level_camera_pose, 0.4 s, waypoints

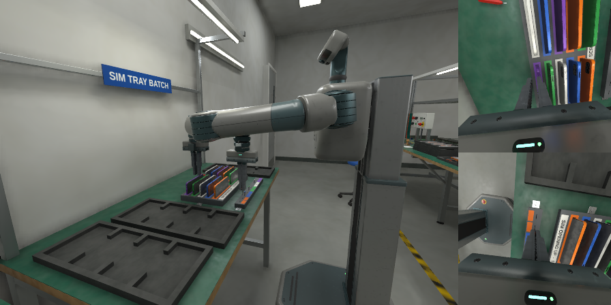R 52 322 860, 0 100 0, -93 0 36, 2. L -173 298 1023, 0 100 0, 93 0 -36, 14. Base. Camera 1193, 0 19 98, 100 2 0
R513581465500600500407500536002 L457574506500600500593500464014 B500500500

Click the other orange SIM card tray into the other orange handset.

R523572489500600500407500536000 L457573505500600500593500464014
